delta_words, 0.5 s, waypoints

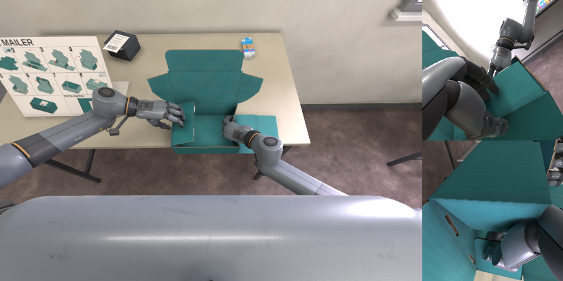R 82 646 367, 4 59 81, -99 -8 11, 0, tips 16 36 123, 24 49 125, 6 50 123, -13 50 120. L -134 577 327, 47 88 1, -88 47 -2, 42, tips 17 -17 124, 26 -77 125, 6 -76 124, -15 -77 121. Base. Head 0 65. Camera 1484, 0 91 42, 100 0 0

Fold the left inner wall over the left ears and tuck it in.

R left 2 down 1 tipaway 1t504527488i499485493m500494497r500496498 L right 10 down 26 away 5 tipnear 1 tipleft 11 open 3t499501500i500500500m500495501r500500500 B500500500
